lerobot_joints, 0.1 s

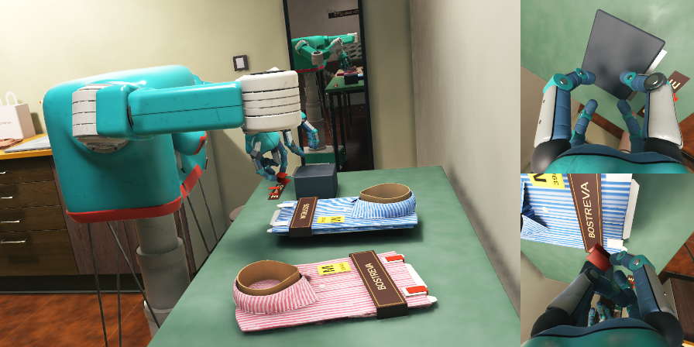R joints 86 32 -76 128 68 -80 -15, 325 -5 994, 26 24 -93, -64 76 2, 0, tips 0 23 85, 13 0 123, 0 22 123, -14 0 123. L joints 45 60 -38 135 -119 98 -50, 400 248 986, 37 -3 -93, -49 -86 -16, 46, tips 0 30 124, 29 0 123, 0 -29 123, -29 0 123. Torso joints 476. Base. Camera 401 -1102 1302, -10 96 -27, 99 7 -13
{"right_j1.pos": 85.7, "right_j2.pos": 32.4, "right_j3.pos": -75.6, "right_j4.pos": 128.2, "right_j5.pos": 67.8, "right_j6.pos": -80.5, "right_j7.pos": -15.3, "right_grip.pos": 0, "right_thumb_x.pos": 0.0, "right_thumb_y.pos": 23.3, "right_thumb_z.pos": 84.9, "right_index_x.pos": 13.3, "right_index_y.pos": 0.0, "right_index_z.pos": 123.5, "right_middle_x.pos": 0.0, "right_middle_y.pos": 21.6, "right_middle_z.pos": 123.3, "right_ring_x.pos": -14.2, "right_ring_y.pos": 0.0, "right_ring_z.pos": 123.4, "left_j1.pos": 45.0, "left_j2.pos": 60.0, "left_j3.pos": -38.4, "left_j4.pos": 135.0, "left_j5.pos": -119.4, "left_j6.pos": 98.3, "left_j7.pos": -50.1, "left_grip.pos": 36, "left_thumb_x.pos": 0.0, "left_thumb_y.pos": 30.2, "left_thumb_z.pos": 123.6, "left_index_x.pos": 29.0, "left_index_y.pos": 0.0, "left_index_z.pos": 123.0, "left_middle_x.pos": 0.0, "left_middle_y.pos": -28.7, "left_middle_z.pos": 123.3, "left_ring_x.pos": -29.0, "left_ring_y.pos": 0.0, "left_ring_z.pos": 123.1, "t1.pos": 476.2, "forward.pos": 0.0, "left.pos": 0.0, "turn_left.pos": 0.0}

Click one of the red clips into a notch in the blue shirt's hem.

{"right_j1.pos": 87.4, "right_j2.pos": 28.1, "right_j3.pos": -78.0, "right_j4.pos": 124.7, "right_j5.pos": 71.5, "right_j6.pos": -80.3, "right_j7.pos": -25.2, "right_grip.pos": 0, "right_thumb_x.pos": 0.0, "right_thumb_y.pos": 23.3, "right_thumb_z.pos": 84.9, "right_index_x.pos": 6.8, "right_index_y.pos": 0.0, "right_index_z.pos": 120.5, "right_middle_x.pos": 0.0, "right_middle_y.pos": 21.0, "right_middle_z.pos": 123.4, "right_ring_x.pos": -7.7, "right_ring_y.pos": 0.0, "right_ring_z.pos": 120.4, "left_j1.pos": 48.8, "left_j2.pos": 52.7, "left_j3.pos": -41.8, "left_j4.pos": 126.2, "left_j5.pos": -123.8, "left_j6.pos": 96.8, "left_j7.pos": -49.1, "left_grip.pos": 44, "left_thumb_x.pos": 0.0, "left_thumb_y.pos": 34.6, "left_thumb_z.pos": 123.4, "left_index_x.pos": 34.8, "left_index_y.pos": 0.0, "left_index_z.pos": 122.9, "left_middle_x.pos": 0.0, "left_middle_y.pos": -34.3, "left_middle_z.pos": 123.3, "left_ring_x.pos": -34.7, "left_ring_y.pos": 0.0, "left_ring_z.pos": 123.0, "t1.pos": 476.2, "forward.pos": -1.1, "left.pos": 0.0, "turn_left.pos": 0.0}
